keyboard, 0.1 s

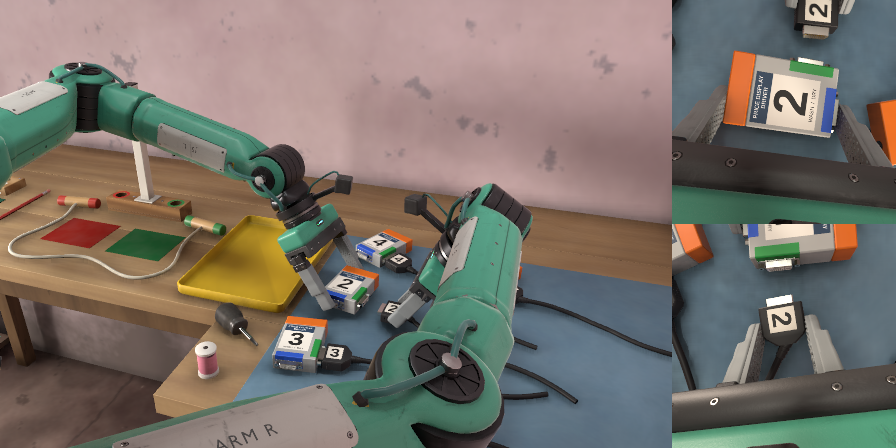R 101 515 721, -50 84 22, 39 0 92, 39. L 11 516 787, 49 83 -27, -47 0 -88, 96. Camera 544, 0 46 89, 100 0 0

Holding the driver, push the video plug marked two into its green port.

R> a1 f1 w3 x11 L> f2 q1 x12
